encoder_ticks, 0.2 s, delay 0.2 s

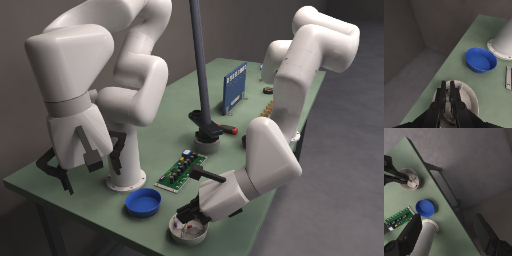R joints -52 -43 18 152 21 71 -50, 313 -445 227, 9 10 -99, 8 -99 -9, 89. L joints 31 42 25 101 70 38 -126, 357 -253 82, -37 -75 -54, -90 44 0, 7. Camera 838 -482 594, -79 40 -47, 45 89 0
1458,1559,2254,3774,2286,2853,1478,89,2402,2522,2330,3192,2839,2486,620,7

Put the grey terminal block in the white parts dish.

1458,1559,2254,3773,2286,2853,1478,89,2397,2577,2333,3177,2852,2469,571,0
